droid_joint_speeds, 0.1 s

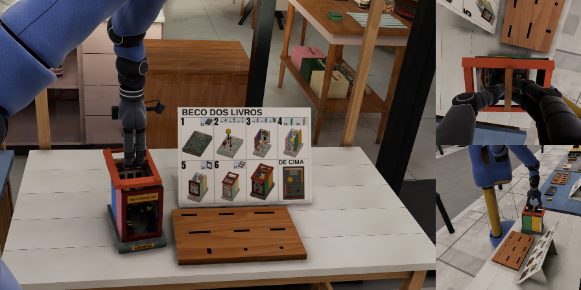R joints 10 131 -55 128 -36 12 -48, 299 -716 228, -2 1 -100, -92 39 2, 9, tips 0 -16 176, 15 14 178, -15 15 178. Torso joints 771. Base. Camera -763 -31 993, 64 -59 -49, -65 -76 8

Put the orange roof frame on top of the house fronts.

[0.06, 0.02, -0.14, -0.04, 0.08, 0.06, -0.15, 1.00, 0.000, 0.000, 0.000, 0.000, 0.000, 0.000, 0.000, 0.000, 0.000, 0.000, 0.000, 0.000, 0.00]
